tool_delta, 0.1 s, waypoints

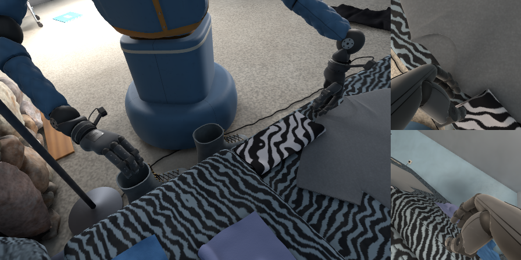R -217 468 362, 48 81 -33, 67 -59 -45, 31, tips 17 23 123, 26 70 125, 6 70 124, -15 70 121. L 359 559 620, -67 61 -42, -52 -79 -33, 28, tips 17 -25 123, 26 -69 125, 6 -69 124, -15 -69 121. Camera 826, -8 70 71, 99 12 0

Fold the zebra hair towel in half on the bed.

R500500499500500501501t500499500i500500500m500501500r500500500 L495523460500500500499t500500500i500500500m500499500r500500500
